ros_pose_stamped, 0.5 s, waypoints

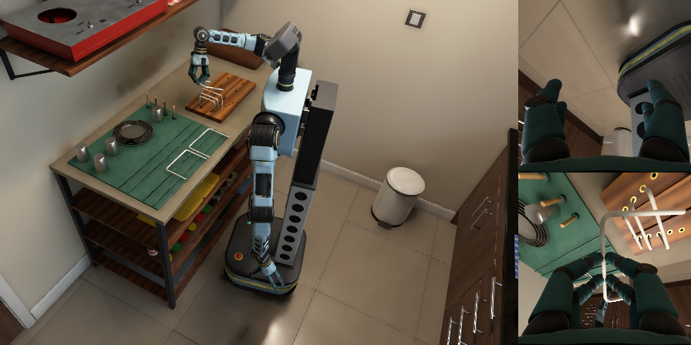R 499 -285 1049, -4 33 -94, -73 -66 -20, 0, tips 18 -9 130, 19 8 131, -19 8 131, -19 -8 131. L -63 328 481, -31 -5 -95, 70 -68 -19, 112, tips 19 66 131, 19 -66 131, -19 -66 131, -19 66 131. Base. Camera -60 1267 2128, 9 -69 -72, -97 -23 10
right_pose: {position: {x: 0.4995, y: -0.2848, z: 1.0494}, orientation: {x: -0.906, y: 0.389, z: 0.082, w: 0.145}}
right_gripper: {position: 0.0005}
right_thumb: {thumb_x: 0.0183, thumb_y: -0.0087, thumb_z: 0.1304}
right_index: {index_x: 0.0186, index_y: 0.0080, index_z: 0.1306}
right_middle: {middle_x: -0.0186, middle_y: 0.0084, middle_z: 0.1306}
right_ring: {ring_x: -0.0186, ring_y: -0.0082, ring_z: 0.1307}
left_pose: {position: {x: -0.0633, y: 0.3278, z: 0.4808}, orientation: {x: -0.904, y: -0.396, z: 0.156, w: 0.039}}
left_gripper: {position: 0.1117}
left_thumb: {thumb_x: 0.0186, thumb_y: 0.0661, thumb_z: 0.1310}
left_index: {index_x: 0.0186, index_y: -0.0661, index_z: 0.1310}
left_middle: {middle_x: -0.0186, middle_y: -0.0661, middle_z: 0.1310}
left_ring: {ring_x: -0.0186, ring_y: 0.0661, ring_z: 0.1310}
base: {forward: 0.0000, left: 0.0000, turn_left: 0.000}

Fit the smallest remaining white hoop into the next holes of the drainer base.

right_pose: {position: {x: 0.4720, y: -0.3556, z: 1.0439}, orientation: {x: -0.890, y: 0.236, z: 0.032, w: 0.388}}
right_gripper: {position: 0.0000}
right_thumb: {thumb_x: 0.0183, thumb_y: 0.0006, thumb_z: 0.1257}
right_index: {index_x: 0.0186, index_y: -0.0087, index_z: 0.1220}
right_middle: {middle_x: -0.0186, middle_y: -0.0078, middle_z: 0.1223}
right_ring: {ring_x: -0.0186, ring_y: 0.0079, ring_z: 0.1224}
base: {forward: 0.0000, left: -0.0001, turn_left: 0.000}
